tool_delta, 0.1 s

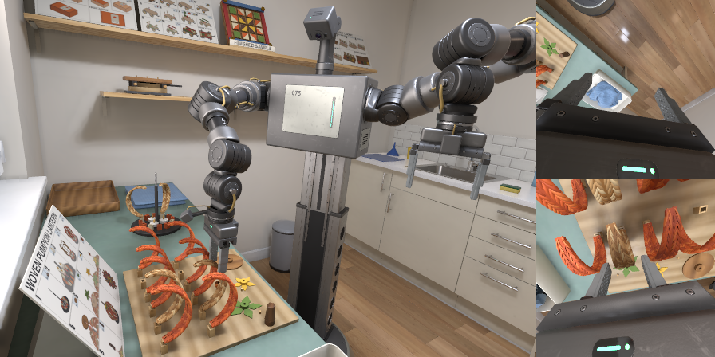R -104 429 724, -3 100 -1, -51 0 86, 53. L 377 156 618, 0 100 0, 86 0 -50, 110. Base. Camera 598, 2 25 97, 100 -7 0

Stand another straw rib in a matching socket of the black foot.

R498500516500500500500 L501501500500500500500 B500500500
